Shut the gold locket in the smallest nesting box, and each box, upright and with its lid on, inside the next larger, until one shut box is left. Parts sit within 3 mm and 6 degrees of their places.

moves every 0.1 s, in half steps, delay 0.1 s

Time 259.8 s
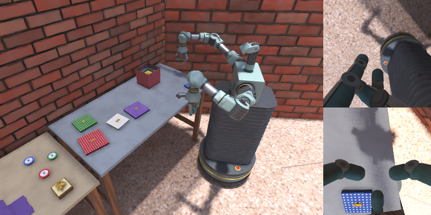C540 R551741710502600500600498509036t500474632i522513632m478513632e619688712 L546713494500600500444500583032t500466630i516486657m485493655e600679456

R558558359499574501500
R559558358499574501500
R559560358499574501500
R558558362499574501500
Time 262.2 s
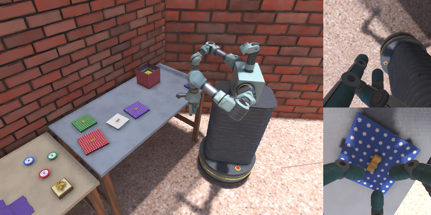C540 R572766655500600500560500420036t500474632i522513632m478513632e613707712 L546713494500600500444500583032t500466630i516486657m485493655e600679456

R503548503
R503540503
R501528501
R503514500
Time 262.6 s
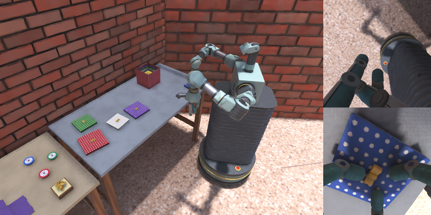C540 R573774655500600500561500421036t500474632i522513632m478513632e613712713 L546713494500600500444500583032t500466630i516486657m485493655e600679456

hold
hold
hold
Rt500505500i497498500m503498500
Ri496498500m504498500
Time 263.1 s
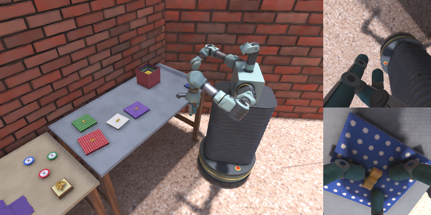C540 R573776655500600500561500421036t500474632i522513632m478513632e613713713 L546713494500600500444500583032t500466630i516486657m485493655e600679456

Rt500505500m504498500
R501500501t500503500i496498500m504498500
R501502501t500503500i496498500m504497500
R501504501i496498500
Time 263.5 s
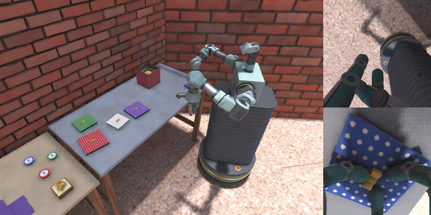C540 R573776655500600500561500421026t500480632i518510632m482511632e613713713 L546713494500600500444500583032t500466630i516486657m485493655e600679456

R503506500t500503500i496498500m504497500
R503506500t500498501i496498501m504498501
Rm504498501
R503504500i497498501m504498501
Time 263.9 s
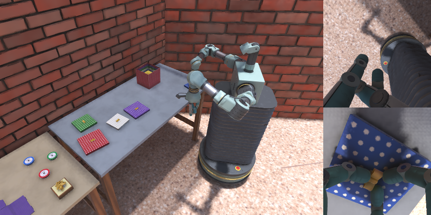C540 R573776655499600500561500421018t500481632i514508632m486508632e613713713 L546713494500600500444500583032t500466630i516486657m485493655e600679457

Ri496498501m504498501
R501504501m504498501
Ri496498500m499501500
Ri496498500
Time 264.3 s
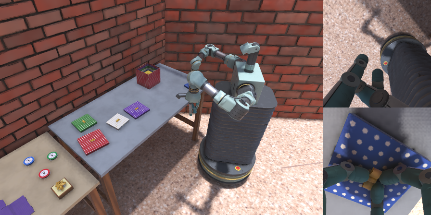C540 R573776655500600500561500421012t500480632i510506632m491506632e613713713 L546713494500600500444500583032t500466630i516486657m485493655e600679457

Ri496497500
hold
Ri496497500
Rt500501500i498498500
R500502503t500504499i498498498m503498498
Rt500506497i495496495m506496496
R501504501t500507497i493495494m507495495
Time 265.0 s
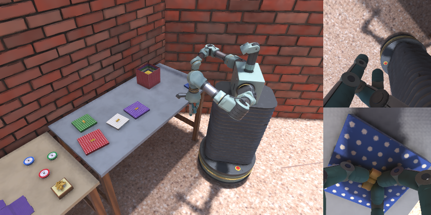C540 R573776655500600500561500421010t500480632i506505632m490506631e613713713 L546713494500600500444500583032t500466630i516486657m485493655e600679457

hold
Rt500506498i494494495
Rm505496497
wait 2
R501482501
R501466501
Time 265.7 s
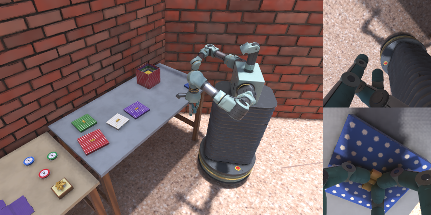C540 R573776655500600500561500421008t500481632i505506631m492506631e613713713 L546713494500600500444500583032t500466630i516486657m485493655e600679457

R500446500
R501440499
R503446500
R503460500
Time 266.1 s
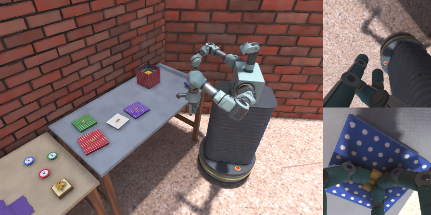C540 R572768655500600500561500421008t500482632i505506632m492506631e613710713 L546713494500600500444500583032t500466630i516486657m485493655e600679456

R503476500
hold
hold
R501496501
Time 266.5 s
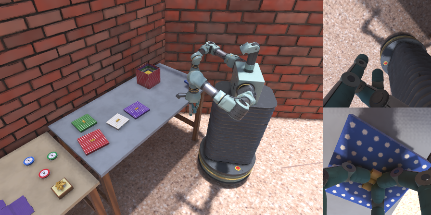C540 R573764655500600500561500421008t500482632i505506632m492506631e613707712 L546713494500600500444500583032t500466630i516486657m485493655e600679456

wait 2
B501501500
B505505500
B511512500
B517518500
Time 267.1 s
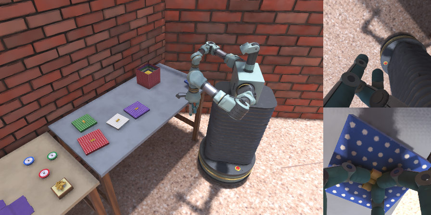C540 R572764655500600500561500421008t500482632i505506632m492506631e612707712 L546713494500600500444500583032t500466630i516486657m485493655e599679456

B523524500
B529530500
B533535500
B537539500
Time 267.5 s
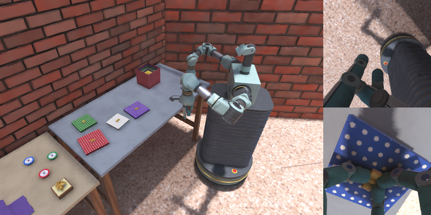C540 R561764647500600500561500421008t500482632i505506632m492506631e601707704 L534713486500600500444500583032t500466630i516486657m485493655e588679448

B540542500
B544545499
R501498499 B546548499
B548550500
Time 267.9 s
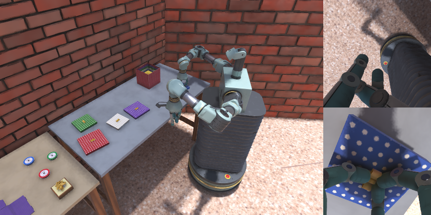C540 R541764632500600500561500421008t500482632i505506632m492506631e581707689 L514713471500600500444500583032t500466630i516486657m485493655e568679433

B549552500
B549552500
B548551500
B547550500
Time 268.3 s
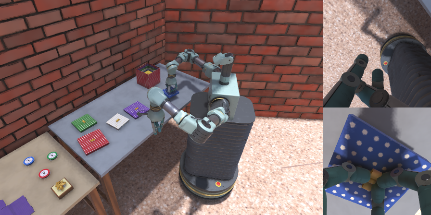C540 R516764614500600500561500421008t500482632i505506632m492506631e557707671 L489713453500600500444500583032t500466630i516486657m485493655e543679415

B546548500
Ri493494494 B543545500
B540542500
B536538499
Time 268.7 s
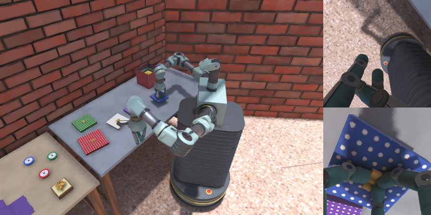C540 R493764596500600500561500421008t500482632i505506632m492506631e534707654 L466714436500600500444500583032t500466630i516486657m485493655e520679398

Ri494494495 B532533499
Rm505496496 B527528500
B522523500
B516517500
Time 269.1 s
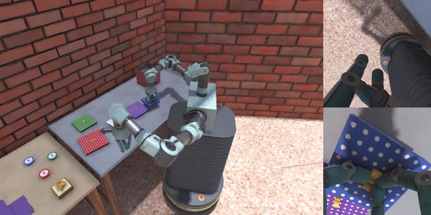C540 R476764584500600500561500421007t500482632i505506632m492506631e518707642 L449714424500600500444500583032t500466630i516486657m485493655e504679386

B510510500
B504504500
hold
hold
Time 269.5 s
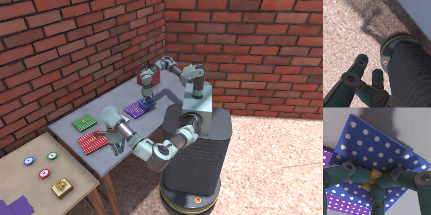C540 R471764580500600500561500421007t500482632i505506632m492506631e512707638 L443714419500600500444500583032t500466630i516486657m485493655e498679382

hold
hold
R499476499 L499500499
R501450501
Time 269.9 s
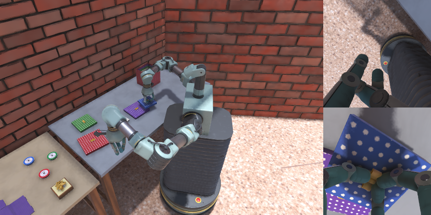C540 R471764581500600500561500421007t500482632i505506632m492506631e512707638 L444713420500600500444500583032t500466630i516486657m485493655e498679382

R504410501
R504382501
R503358503 L504496501
R502350510
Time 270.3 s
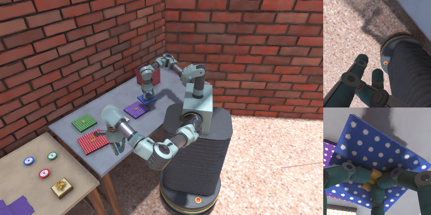C540 R471752581500600500561500421007t500482632i505506632m492506631e513700637 L444713420500600500444500583032t500466630i516486657m485493655e498679382

R501358537500498500500
R501376569500494500500
R501412608500492500500
R503446634500490500500
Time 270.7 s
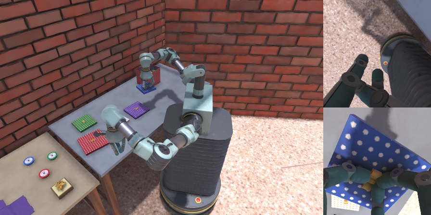C540 R471728586500600500562500421007t500482632i505506632m492506631e517686636 L444713420500600500444500583032t500466630i516486657m485493655e498679382

R502472650501490499500
R502486656501488499500
R500492656501488499500
R500494656501488499500
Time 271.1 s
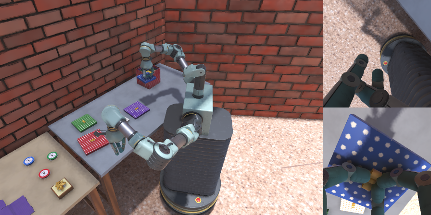C540 R471721610500600499566499425007t500482632i505506632m492506631e530683641 L444713420500600500444500583032t500466630i516486657m485493655e498679382

R500494656501490499500
R500492656503490500500
R500492656503488500500
R501496654503488500500
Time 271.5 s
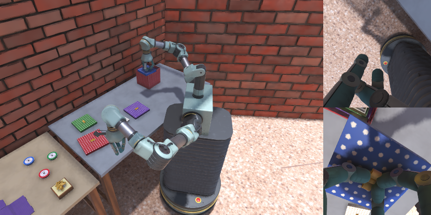C540 R470720636501600499571498429007t500482632i505506632m492506631e537682644 L444713420500600500444500583032t500466630i516486657m485493655e498679382

R501508651503488500500
R501528643503488500500
R501562616
R500590582503494500500
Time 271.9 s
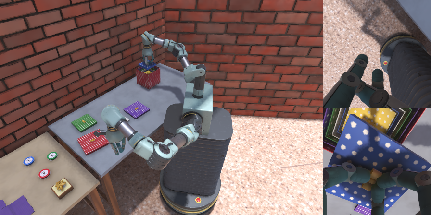C540 R470721662501600499575498434007t500482632i505506632m492506631e534682642 L444713420500600500444500583032t500466630i516486657m485493655e498679382

R500600547
R501592520
R502570504
R501548499
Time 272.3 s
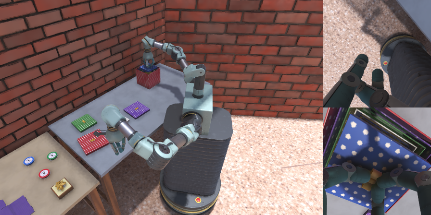C540 R470737674502600499577498436007t500482632i505506632m492506631e532690645 L444713420500600500444500583032t500466630i516486657m485493655e498679382

R501524499
hold
hold
hold
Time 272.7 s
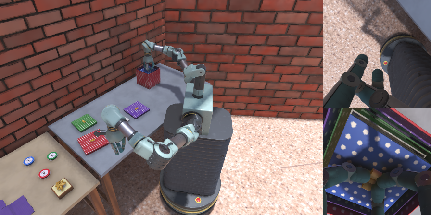C540 R470744674502600500577499436007t500482632i505506632m492506631e534693646 L444713420500600500444500583032t500466630i516486657m485493655e498679382

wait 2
R503496497
R504496496
hold
R503496497
hold
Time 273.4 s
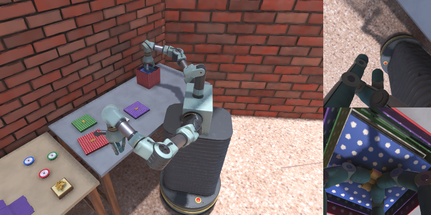C540 R470744673501600500577499436007t500482632i505506632m492506631e534694646 L444713420500600500444500583032t500466630i516486657m485493655e498679382

hold
R501498499
R499502501500498500500
R499506501
R499508501
R501510501
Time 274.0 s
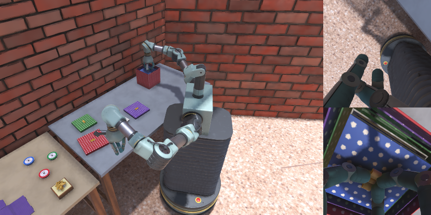C540 R470744674502600500577499437007t500482632i505506632m492506631e533694646 L444713420500600500444500583032t500466630i516486657m485493655e498679382

R503510500
R503512500
R503510500
R501512501
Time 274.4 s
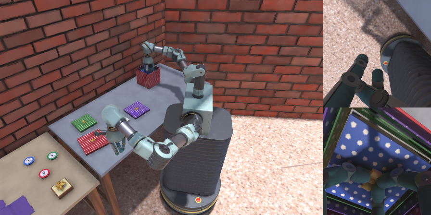C540 R469747674502600500578499437007t500482632i505506632m492506631e533695646 L444713420500600500444500583032t500466630i516486657m485493655e498679382

R503512500
R503512500
R503510500
R501510499
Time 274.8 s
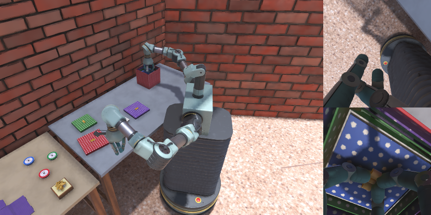C540 R470749674502600500578499437007t500482632i505506632m492506631e534696647 L444713420500600500444500583032t500466630i516486657m485493655e498679382

R503510497
R503512497
R503510500
hold
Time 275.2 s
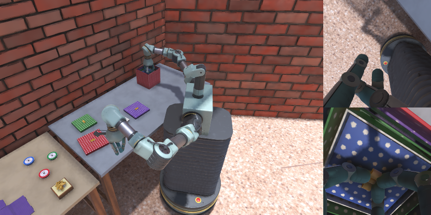C540 R470752674502600500577499437007t500482632i505506632m492506631e534697647 L444713420500600500444500583032t500466630i516486657m485493655e498679382

hold
R503498497
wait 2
R501496499t500504498i496495496m504497497
R501492499t500501499i498498499m501499499
R501472499t500499500i501500500m499500500
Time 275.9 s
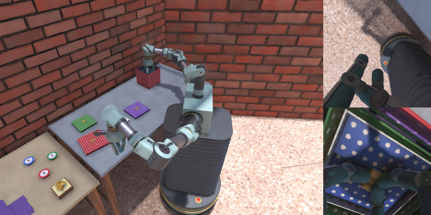C540 R470752674501600500578499437007t500482632i505506632m492506631e534698647 L444713420500600500444500583032t500466630i516486657m485493655e498679382

R501446499t500498500i502501500m498501500
R503406497t500497500i503502500m497502500
R501374490t500496500i504502500m496502500
R490360464t500490500i515508500m488506501
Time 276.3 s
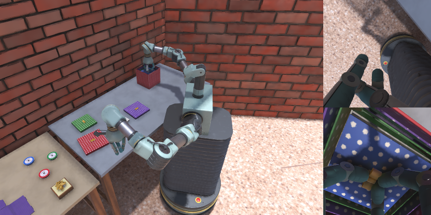C540 R469745674501600500578499437012t500479632i507507632m490507631e533694646 L444713420500600500444500583032t500466630i516486657m485493655e498679382

R476370431500498500500t500494500i514506500
R462410394t500499500
R453454369500498500500i505501500
R447488352500498500500m498501500
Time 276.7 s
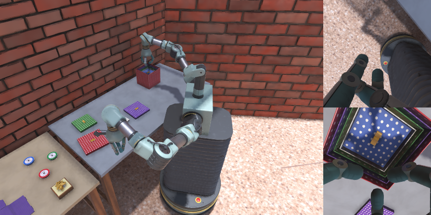C540 R466724665501600500578499437034t500472632i520513632m480512632e530682641 L444713420500600500444500583032t500466630i516486657m485493655e498679382

R445504348i501500500
R442510345499496501500
R444510343
R444510343499496501500
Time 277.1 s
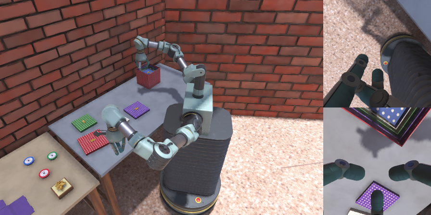C540 R456723640501600501579500438035t500474632i522513632m478513632e524681638 L444713420500600500444500583032t500466630i516486657m485493655e498679382

R445510345
R444512346
R444512346499498501500
R444512346499496501500
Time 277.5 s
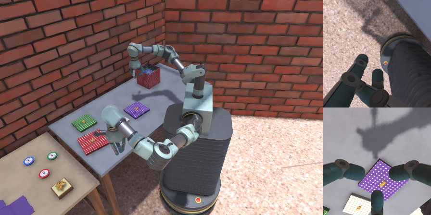C540 R446725613501600501580500440035t500474632i522513632m478513632e512682631 L444713420500600500444500583032t500466630i516486657m485493655e498679382

R444510346
R444510346
R444512346499498501500
R444512346499498501500
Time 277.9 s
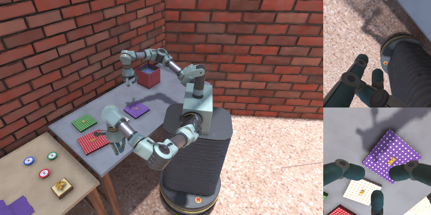C540 R436728586501600501581500441035t500474632i522513632m478513632e497682618 L444713420500600500444500583032t500466630i516486657m485493655e498679382

R445512348499496501500
R445512348
R445520350499496501500
R451546362
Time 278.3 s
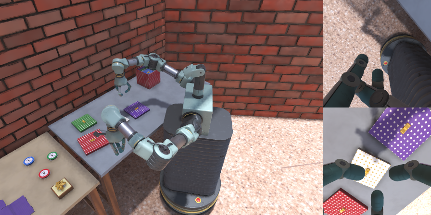C540 R426730560500600500582500443035t500474632i522513632m478513632e483683598 L444713420500600500444500583032t500466630i516486657m485493655e498679382

R458576381
R472610419
R484628455
R495624485
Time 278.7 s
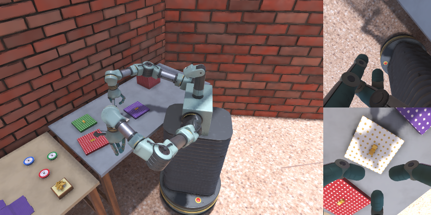C540 R417741538500600500583500444035t500474632i522513632m478513632e475690579 L444713420500600500444500583032t500466630i516486657m485493655e498679382

R501608496
R503578500
R504554501
R503528503
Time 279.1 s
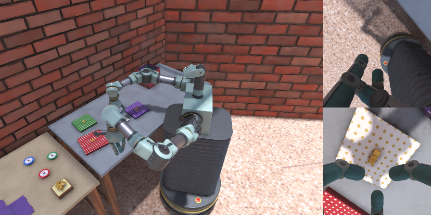C540 R416761536500600500582500443035t500474632i522513632m478513632e472703580 L444713420500600500444500583032t500466630i516486657m485493655e498679382

R503510503
hold
hold
hold
hold
